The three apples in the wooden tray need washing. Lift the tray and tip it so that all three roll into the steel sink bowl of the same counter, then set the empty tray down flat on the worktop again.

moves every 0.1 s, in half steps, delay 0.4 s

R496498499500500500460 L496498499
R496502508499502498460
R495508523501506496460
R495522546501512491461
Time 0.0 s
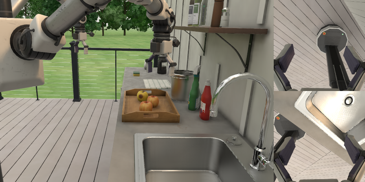C516 R526543474500600500572500431096e485466410 L412543628500600500572500431096e368442582

R493534570502518489500
R493546587501524485500
R494554598503528484500
R494560598506528481500
R494564598508530480500 L497500499
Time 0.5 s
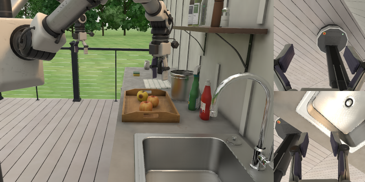C516 R526546480503600500568497427045e485462416 L412543627500600500572500431096e368442582

R494564591508530480500
R493566587510528481500
R494564580510526481500
R494562574511526483500
R495558565511524483500
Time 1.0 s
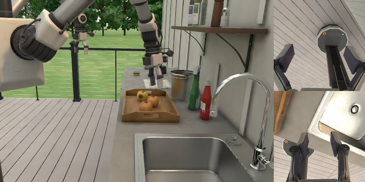C516 R525561503518598499549490413045e486451452 L412544628500600500572500431096e368442582

R495556557510522486500
R494554551510520486500
R497552546510520486500
R496552542511518488500
R497554541511518488500 L497498499
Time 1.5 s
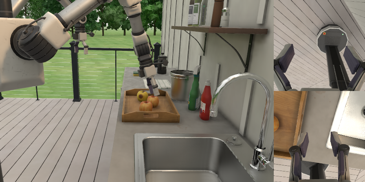C516 R525576521531595500528490404045e483456486 L412544628500600500572500431096e368442582

R496554537511518488500
R497550535511516488500
R496540525509514488500
R497526516
R498512505503504497500
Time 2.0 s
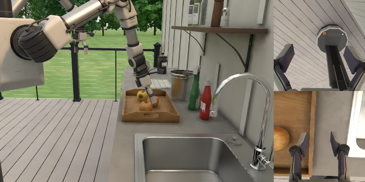C516 R524590532541591500511495401045e479467505 L412543628500600500572500431096e368441582

hold
R499500498
hold
hold
hold
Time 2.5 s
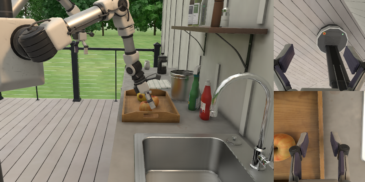C516 R524597537546589501503499400045e477476514 L412543628500600500572500431096e368441582

hold
R496498495
R495496493
hold
R496498495
hold
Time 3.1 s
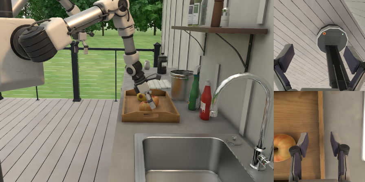C516 R524597537546589501503500400045e477476514 L412543628500600500572500431096e368442582

hold
R497516497
R497536497
R497558497
R497568497
R497564497
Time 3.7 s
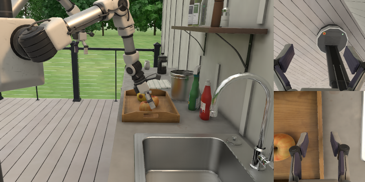C516 R524597537546589501503500400045e477476513 L412543628500600500572500431096e368442582

R497554497
R497536499
R497522497
hold
hold
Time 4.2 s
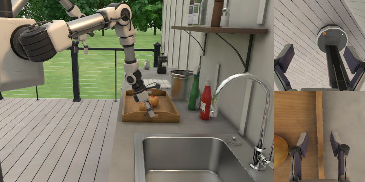C516 R524610537546589501503499400045e480487517 L412544628500600500572500431096e368442582

hold
R499500498500500500460
R499500498500500500460
R497498497500500500460
R496500495500500500469
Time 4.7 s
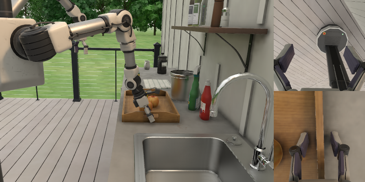C516 R524615537546589501503500400045e481492518 L412543628500600500572500431096e368441582

hold
hold
hold
hold
R497492499499500498500
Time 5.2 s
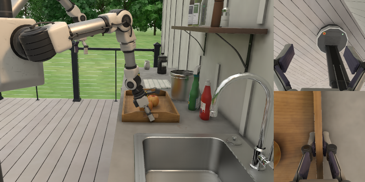C516 R524615536546589501502500400010e481492518 L412543628500600500572500431096e368442582

R497482499497500499500
R497464499491500499500
R495446498487500498500
R494430494484500497500
R492420490482500498500
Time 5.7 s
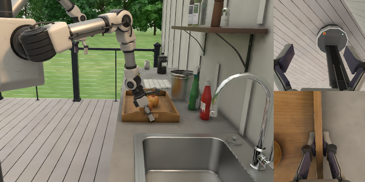C516 R524615536546589501502500400010e481492518 L412544628500600500572500431096e368442582

R492408484480498498500
R491404480480500497500
R492406477480500497500
R491410475480500497500
R493412473480500497500
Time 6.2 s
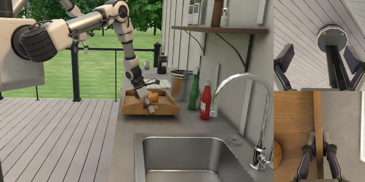C516 R523602536546588489502487401010e477483518 L412543628500600500572500431096e368441582

R494414470479500495500
R494418470479500495500
R494418472479500495500
R493418473478500497500
R494418472478500497500
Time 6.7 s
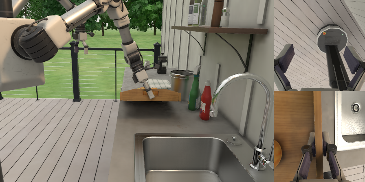C516 R522581530546585474503470405010e469467515 L412544628500600500572500431096e368441582

R494420470477500495500
R496420470477500495500
R496418465475500496500
R497414461475500496500
R498410452471500495500
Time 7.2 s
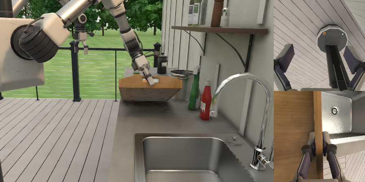C516 R521562523546579459503453412010e462457512 L412543628500600500572500431096e368441582

R499412448471500495500
R500414447469500496500
R504414450467500497500
R507418453467500497500
R509424454467500497500
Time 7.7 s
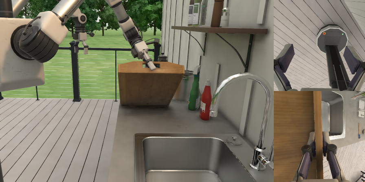C516 R521543514547567443503434425010e457449507 L412544628500600500572500431096e368441582

R514434449469502496500
R517446439473502497500
R522456424480500498500
R528460410487500498500
R535454401490500497500
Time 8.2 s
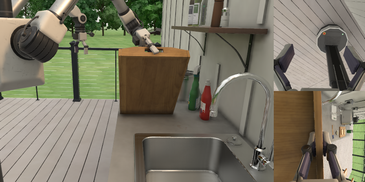C516 R522526504548551429502418443010e455443501 L412544628500600500572500431096e368442582

R540448397492500496500
R548450401494500496500
R553458409501500497500
R559466416503500497500
R561470421503500497500
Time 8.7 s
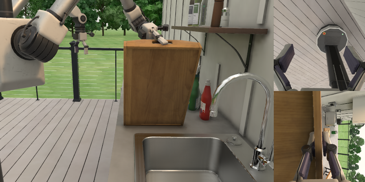C516 R530514483548535420502408461010e464440485 L412544628500600500572500431096e368441582

R560476430501500497500
R557478438499500498500
R545488452495500498500
R535498467492498496500
R525516481490498497500
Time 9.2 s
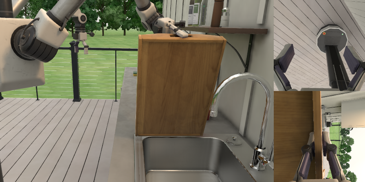C516 R545507461548527417501405470010e478443458 L412543628500600500572500431096e367442582

R521528493489498498500
R517540500489498500500
R513544508487498498500
R508546510487498498500
R504542511487498498500
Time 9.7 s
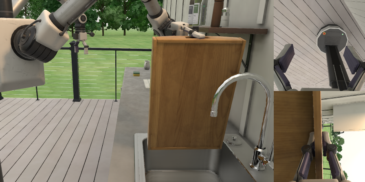C516 R556508451549516414500402482010e487452448 L412543628500600500572500431096e367442582

R501530510492498501500
R498516507496500501500
R495504504
hold
hold
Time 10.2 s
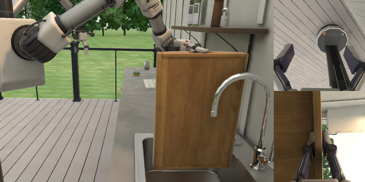C516 R560521452549504413500400495010e494462456 L412543628500600500572500431096e367441582

hold
hold
hold
hold
R490486501499500496500
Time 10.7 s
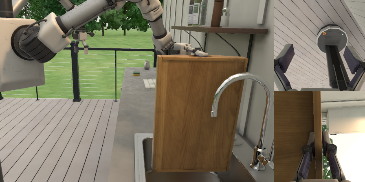C516 R560523453549504413501400496010e495464459 L412543628500600500572500431096e367441582

R489486504
hold
hold
hold
hold
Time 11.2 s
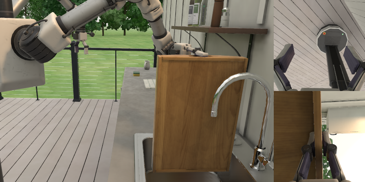C516 R560523453549504413501400496010e495464459 L412543628500600500572500431096e367441582

R493492505497500497500
R494494513493500498500
R492500526489500498500
R492504539484500497500
R492508549482498496500
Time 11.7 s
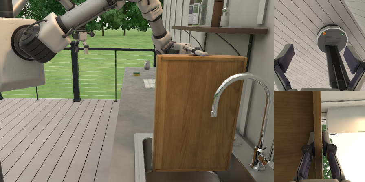C516 R560523454549504413501400496010e495463459 L412543628500600500572500431096e367441582

R494510555478498497500
R492512556476498498500
R492514556474500499500
R490514556476500498500
R491516558473498497500
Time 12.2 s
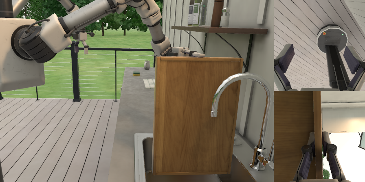C516 R559525462549494413500400507010e496467470 L412543628500600500572500431096e367442582

R493516558473498497500
R495518557474498499500
R495518557475500500500
R494518555475498500500
R493514547478498499500
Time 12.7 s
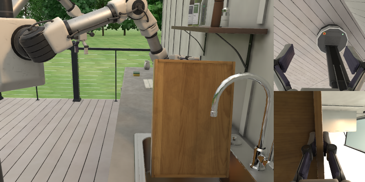C516 R559531476549478416499403525010e496478489 L412543628500600500572500431096e367441582

R494510536480498498500
R494504525482498498500
R495500515
hold
R496494499492500501500
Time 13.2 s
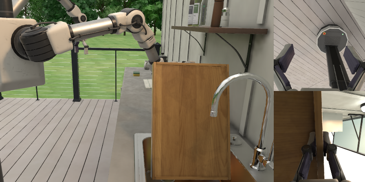C516 R559537489548465420499408539010e494492501 L412544628500600500572500431096e368441582

hold
hold
R496492499491500499500
hold
R494492500489500500500
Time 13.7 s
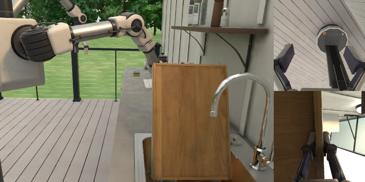C516 R559538492549462422498410543010e493496504 L412543628500600500572500431096e368441582

hold
hold
hold
hold
R496492499491500499500
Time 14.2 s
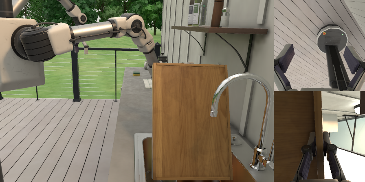C516 R559538492549460422498411545010e494497504 L412543628500600500572500431096e368441582

hold
hold
hold
hold
hold
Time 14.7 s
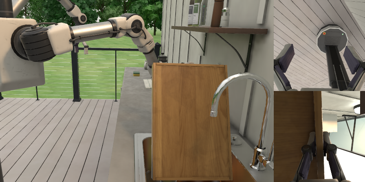C516 R558538492549460423498411545010e494497504 L412543628500600500572500431096e368441582

R495482491496500499500
R496472482500500500500
R495452468509500501500
R495436455515502501500
R495420444523502498500
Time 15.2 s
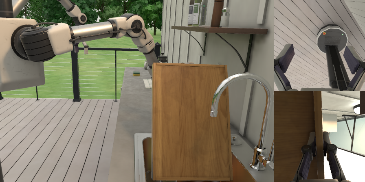C516 R558538492549460423498411545010e494497504 L412543628500600500572500431096e368441582

R493412437525504498500
R486404437527502499500
R479398440528502501500
R471394447529502498500
R460398453528504496500
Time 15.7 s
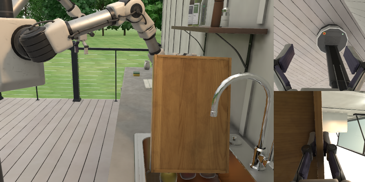C516 R559526483549475417500404529010e493481496 L412543628500600500572500431096e368441582

R445422464528504496500
R434450476529502498500
R426476494527502499500
R423488510526502501500
R426500526526502501500
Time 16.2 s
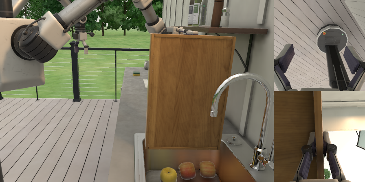C516 R553504469548499412500400501010e486455475 L412543628500600500572500431096e368441582

R434508536525502500500
R443516543527502499500
R453524546525502498500
R462532549525500500500
R467538552525500500500
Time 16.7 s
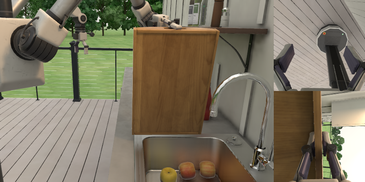C516 R537501470548520414501403478010e472440468 L412543628500600500572500431096e368442582

R473544556527500499500
R476548559527500499500
R478554565527500499500
R481562566527500499500
R483572567529500498500
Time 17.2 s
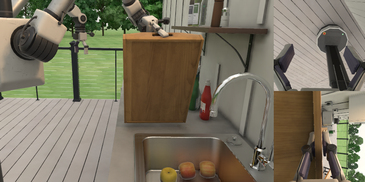C516 R528509481547538420501409458010e462436478 L412543628500600500572500431096e368442582

R485584567530500500500
R488592568532498501500
R488600568534498501500
R490600569533500497500
R493598570532500499500
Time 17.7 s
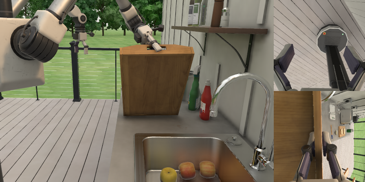C516 R524524497548553429500420440010e458439491 L412543628500600500572500431096e368442582

R494600568532500499500
R495604563532498499500
R495606559530498500500
R496608556530498500500
R497608552530500502500
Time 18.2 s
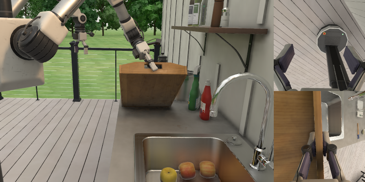C516 R522547513547569446501438421010e460448504 L412543628500600500572500431096e368442582

R499610551530500502500
R500608549529500503500
R501606544528498501500
R500600536525500500500
R498594530523498500500
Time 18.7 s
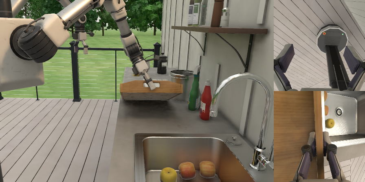C516 R522573526548581466502461408011e465461513 L412543627500600500572500431096e368441582

R497586520522500501500
R496576514520500502500
R498564507515500501500
R497550503511498502500
R496540499509500501500
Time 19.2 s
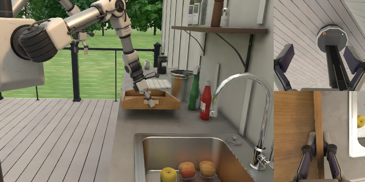C516 R523598535548587486502483402011e473477518 L412543628500600500572500431096e368442582

R495530498506500500500
R494520496504500501500
R495512493
hold
hold
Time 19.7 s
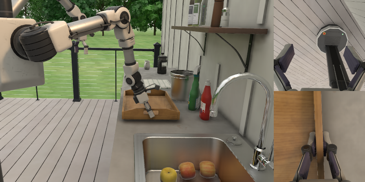C516 R524612538547588497502495400010e479489519 L412543628500600500572500431096e368441582

hold
hold
R494498494506500500535
hold
hold
hold
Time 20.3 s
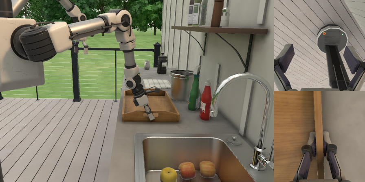C516 R524615538547588499502498400010e480492519 L412543628500600500572500431096e368441582

hold
hold
R499496498
R499480498
R497456497
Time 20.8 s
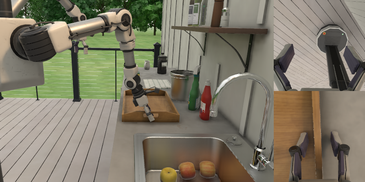C516 R523614537547588501502500400045e481491518 L412543628500600500572500431096e368441582

R495426493
R492404488
R489394476
R485396463
R478408442
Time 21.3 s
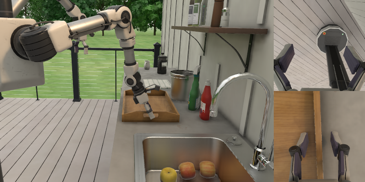C516 R524609537547588501503500400046e480488517 L412544628500600500572500431096e368441582

R472422425
R466440410
R466454408
R471470423
R479484446
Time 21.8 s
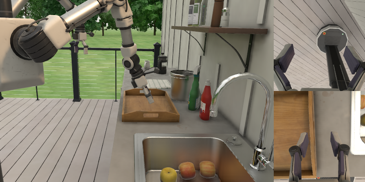C516 R520586529547588502503501400046e476466508 L412544628500600500572500431096e368442582

R488494472
R492498490
hold
hold
hold
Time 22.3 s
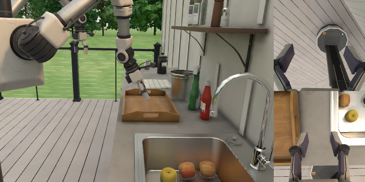C516 R514577512547588502503501400046e479454489 L412543628500600500572500431096e368442582

hold
hold
R501502497
R503502497
hold
